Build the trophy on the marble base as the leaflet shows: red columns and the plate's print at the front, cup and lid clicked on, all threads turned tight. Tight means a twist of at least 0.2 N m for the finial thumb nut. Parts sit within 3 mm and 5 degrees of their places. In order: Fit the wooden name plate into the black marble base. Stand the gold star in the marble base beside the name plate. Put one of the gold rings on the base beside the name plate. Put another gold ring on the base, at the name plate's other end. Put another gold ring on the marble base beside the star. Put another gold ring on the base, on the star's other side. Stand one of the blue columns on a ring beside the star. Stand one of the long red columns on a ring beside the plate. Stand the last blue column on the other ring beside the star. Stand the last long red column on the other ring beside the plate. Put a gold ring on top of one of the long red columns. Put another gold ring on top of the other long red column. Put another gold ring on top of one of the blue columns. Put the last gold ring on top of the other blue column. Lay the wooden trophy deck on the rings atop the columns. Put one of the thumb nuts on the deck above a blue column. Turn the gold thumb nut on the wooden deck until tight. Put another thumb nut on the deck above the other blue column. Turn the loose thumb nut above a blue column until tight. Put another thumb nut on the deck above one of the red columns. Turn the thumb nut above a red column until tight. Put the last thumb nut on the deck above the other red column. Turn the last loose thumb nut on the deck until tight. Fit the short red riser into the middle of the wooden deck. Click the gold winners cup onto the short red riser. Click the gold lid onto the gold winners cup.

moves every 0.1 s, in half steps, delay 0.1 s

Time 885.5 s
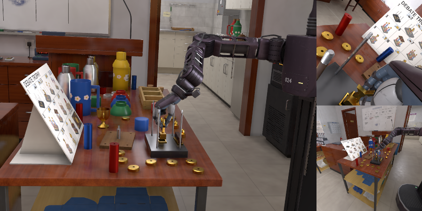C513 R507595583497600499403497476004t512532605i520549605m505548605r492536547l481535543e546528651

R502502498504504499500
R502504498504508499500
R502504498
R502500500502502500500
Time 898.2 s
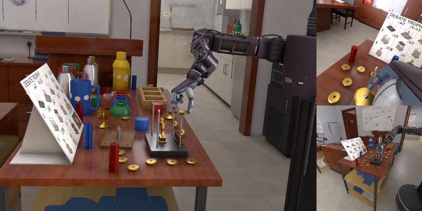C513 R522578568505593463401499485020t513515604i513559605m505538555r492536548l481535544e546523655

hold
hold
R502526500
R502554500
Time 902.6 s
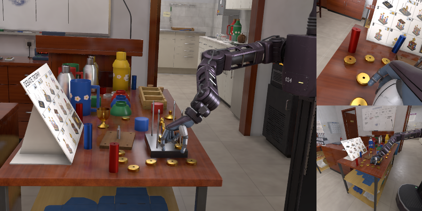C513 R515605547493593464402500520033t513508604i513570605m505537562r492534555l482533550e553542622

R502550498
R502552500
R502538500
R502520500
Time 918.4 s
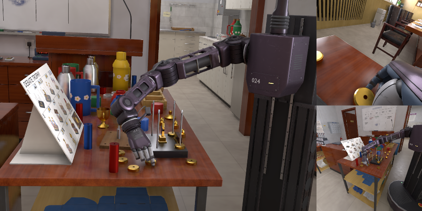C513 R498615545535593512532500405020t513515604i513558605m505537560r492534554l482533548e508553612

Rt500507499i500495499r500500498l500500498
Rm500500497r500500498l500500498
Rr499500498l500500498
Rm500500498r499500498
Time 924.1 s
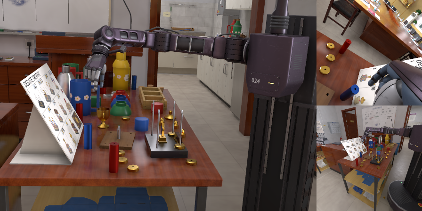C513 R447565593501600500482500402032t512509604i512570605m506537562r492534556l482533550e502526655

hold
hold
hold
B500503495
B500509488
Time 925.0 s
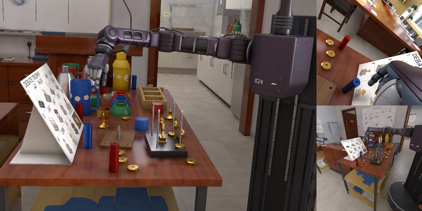C513 R449565600500600500475500403033t512508604i512570605m506537562r492534556l482533550e509526657

B501537451
B502541445
B502545439
B502550434
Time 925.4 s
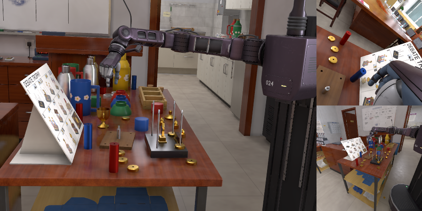C513 R458565614500600500461500408033t512508604i512570605m506537562r492534556l482533550e526526661

B503553429
B504556426
B504559422
B503559421
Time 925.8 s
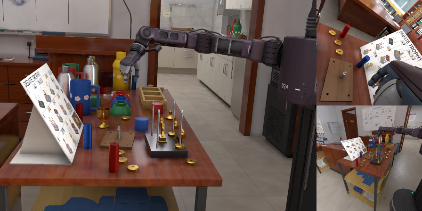C513 R476565632500600500442500419033t512508604i512570605m506537562r492534556l482533550e553526663

B504560419
B504561419
B504561419
B504561418
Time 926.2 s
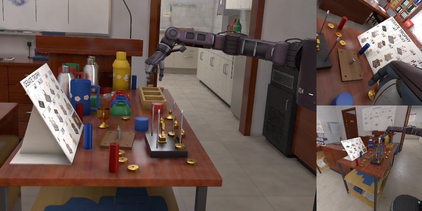C513 R500564646500600500424500435033t512508604i512570605m506537562r492534556l482533550e582526657

B504558422
B503557424
B503555427
B503551431
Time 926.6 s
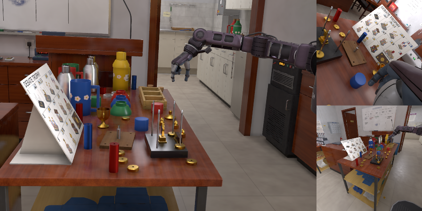C513 R527565654500600500410500456033t512508604i512570605m506537562r492534556l482533550e609526645

B502547437
B502544441
B502540447
B501535453
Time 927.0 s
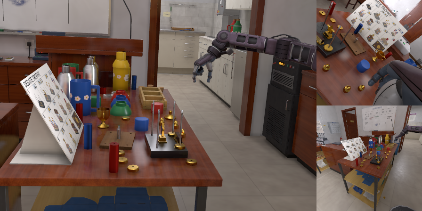C513 R549565655500600500403500475033t512508604i512570605m506537562r492534556l482533550e628526630

B500530460
B500524468
B501519474
B501513482
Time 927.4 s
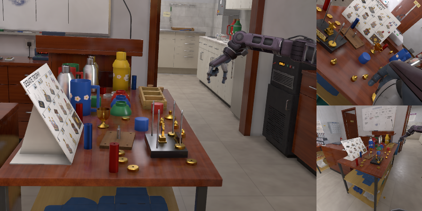C513 R564565654500600500401500487033t512508604i512570605m506537562r492534556l482533550e639526619

B500507491
hold
hold
hold
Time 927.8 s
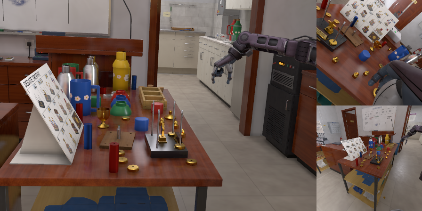C513 R567565653500600500400500491033t512508604i512570605m506537562r492534556l482533550e641526616

hold
hold
R502502498
R502508498e500510500
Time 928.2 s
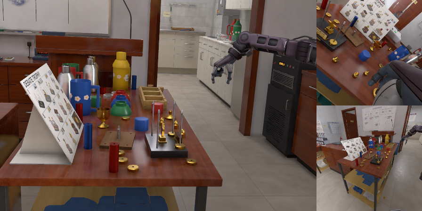C513 R567565653500600500400500491033t512508604i512570605m506537562r492534556l482533550e641526616

R500514498e498520500
R500520498e498524500
R500526498e500526498
R501532496e500534500
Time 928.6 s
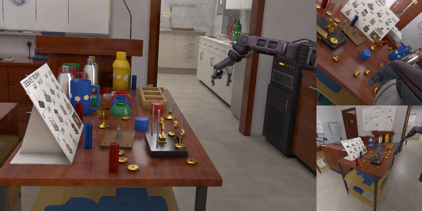C513 R567567653500600500400500491033t512508604i512570605m506537562r492534556l482533550e641529616

R501538496e500544500
R502546498e500550500
R500550498e500550500
R500552498e500546500
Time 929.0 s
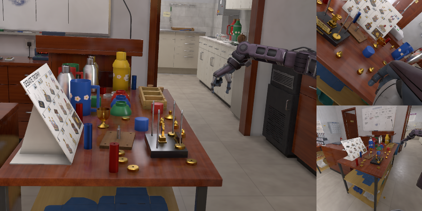C513 R568577653500600500400500491033t512508604i512570605m506537562r492534556l482533550e641537616

R500546498e500544500
R502538498e500538500
R502536498e500538500
R500542498e502542498
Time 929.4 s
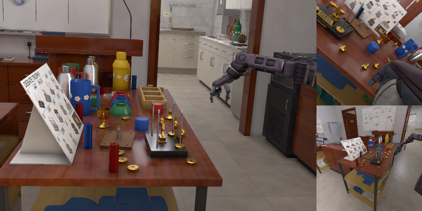C513 R567587653500600500400500491033t512508604i512570605m506537562r492534556l482533550e641547616

R499544496e500546500
R499542496e500548500
R502542498e500546500
R502544498e498548500
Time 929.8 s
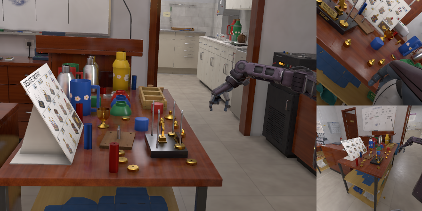C513 R567596653500600500400500491033t512508604i512570605m506537562r492534556l482533550e641556616

R500544498e498548500
R500548498e498548500
R500544498e500544500
R500536498e500540500
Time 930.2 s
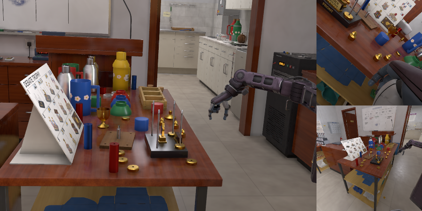C513 R567606653500600500400500491033t512508604i512570605m506537562r492534556l482533550e641566616

R502530498e500532500
R502534498e500534500
R500538498e502538498
R500542498e500544500
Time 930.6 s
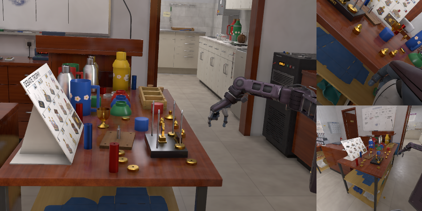C513 R568614653500600500400500491033t512508604i512570605m506537562r492534556l482533550e641573616

R500540498e498544500
R502536498e500540500
R500540498e500544500
R500538498e500542500
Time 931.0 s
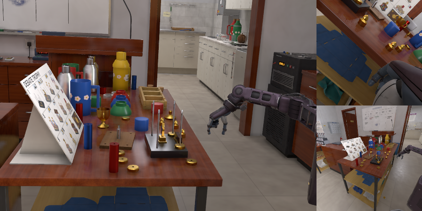C513 R567622653500600500400500491033t512508604i512570605m506537562r492534556l482533550e641582616

R500530498e502530498
R502530498e500532500
R502536498e500542500
R500544498e500548500
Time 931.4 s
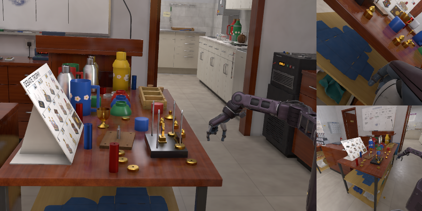C513 R567630653500600500400500491033t512508604i512570605m506537562r492534556l482533550e641590616

R500542498e500544500
R500536498e500534498
R502538498e500538500
R502542498e500546500
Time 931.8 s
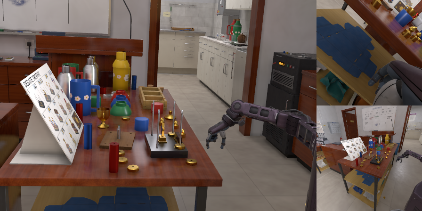C513 R567639653500600500400500491033t512508604i512570605m506537562r492534556l482533550e641599616

R500544498e500548500
R500540498e500542500
R500534498e500536500
R502528498e500530500
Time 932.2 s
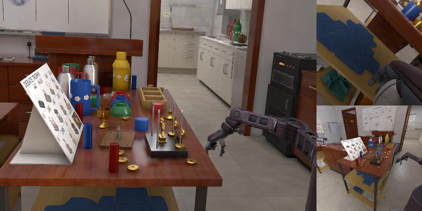C513 R567648653500600500400500491033t512508604i512570605m506537562r492534556l482533550e641608616

R500532498e498536500
R500538498e500542500
R500534498e498536500
R502534498e500536500
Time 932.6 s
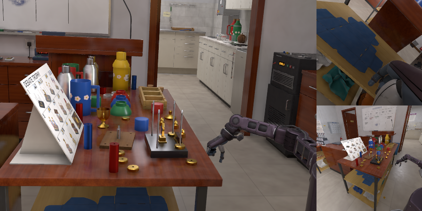C513 R567655653500600500400500491033t512508604i512570605m506537562r492534556l482533550e641615616

R502532498e500540500
R500528500e500536498
R500522500e496528501
R500514498e498516500
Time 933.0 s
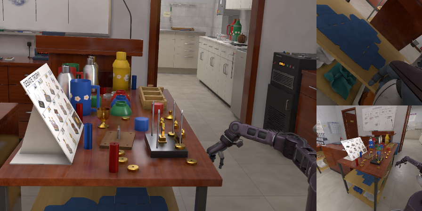C513 R567662653500600500400500491033t512508604i512570605m506537562r492534556l482533550e641623616

R502508498e498510502
hold
hold
R500500498
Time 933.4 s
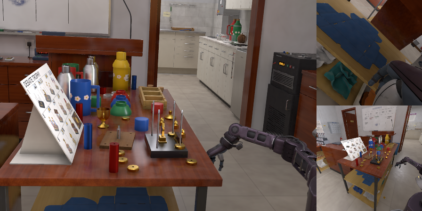C513 R568664653500600500400500491033t512508604i512570605m506537562r492534556l482533550e641626616

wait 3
R500504498e500506500
R500514498e500516500
R502526498e500526500
R502538498e500538500
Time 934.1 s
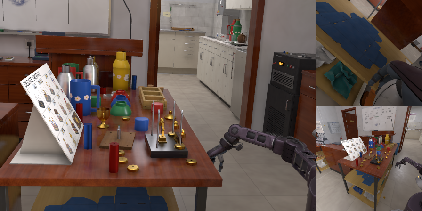C513 R567666653500600500400500491033t512508604i512570605m506537562r492534556l482533550e641627616

R500546500e498546500
R500552500e500550500
R500548498e500544500
R500542498e500542500
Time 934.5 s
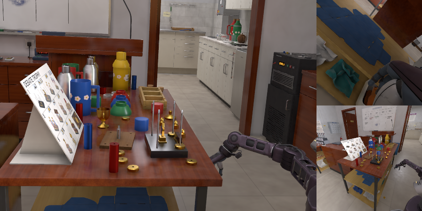C513 R567676653500600500400500491033t512508604i512570605m506537562r492534556l482533550e641636616

R500540498e500544500
R500544498e500546500
R500544498e500546500
R500540500e498544500
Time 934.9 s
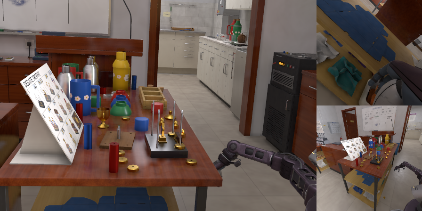C513 R567685653500600500400500491033t512508604i512570605m506537562r492534556l482533550e641645616

R502536500e500540500
R502540498e500542500
R500542498e500546500
R500546498e500548500
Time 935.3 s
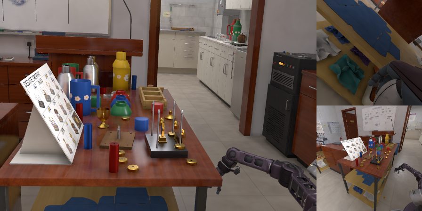C513 R568694653500600500400500491033t512508604i512570605m506537562r492534556l482533550e641654616

R500544498e500546500
R500544500e500546500
R500534500e500536498
R500528498e498536500
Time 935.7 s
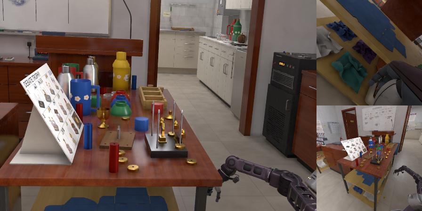C513 R567704653500600500400500491033t512508604i512570605m506537562r492534556l482533550e641664616

R500518498e498530500
hold
R502500500
hold
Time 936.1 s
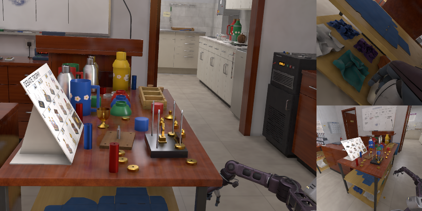C513 R567708653500600500400500491033t512508604i512570605m506537562r492534556l482533550e641669616

hold
hold
R500528467496520499500
R497558435490538500500
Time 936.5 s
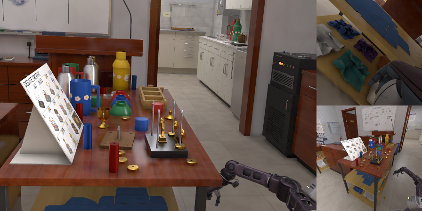C513 R568708653500600500400500491033t512508604i512570605m506537562r492534556l482533550e641669616

R499572421486546503500
R499572421484546503500
R500570420484546503500
R500572418487546505500
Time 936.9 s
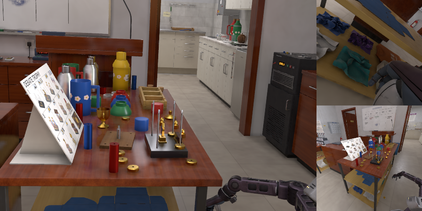C513 R567722638499600492402500521033t512508604i512570605m506537562r492534556l482533550e653673616

R499570421487546507500
R499572421487546509500
R497574423487544509500
R495576425487542509500
